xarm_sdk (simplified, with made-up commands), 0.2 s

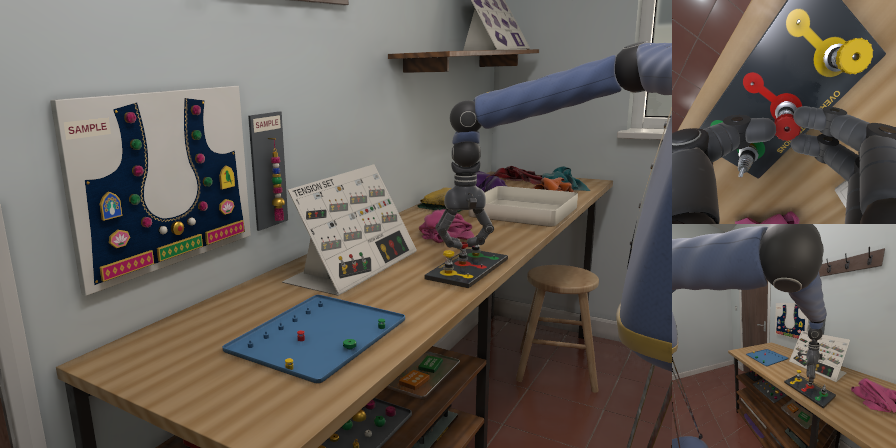R 726 -552 67, 0 0 -100, 79 62 0, 16, tips 0 -20 158, 15 19 160, -15 18 160. Camera 3 915 581, 61 -75 -26, -78 -62 -4
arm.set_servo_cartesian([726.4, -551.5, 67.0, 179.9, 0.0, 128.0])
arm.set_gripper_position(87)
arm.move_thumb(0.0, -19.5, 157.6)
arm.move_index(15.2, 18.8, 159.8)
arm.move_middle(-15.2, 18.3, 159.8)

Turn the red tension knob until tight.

arm.set_servo_cartesian([724.6, -551.0, 67.1, 179.9, -0.1, 104.5])
arm.set_gripper_position(4)
arm.move_thumb(0.0, -15.7, 155.8)
arm.move_index(15.2, 14.9, 158.3)
arm.move_middle(-15.2, 14.1, 158.4)
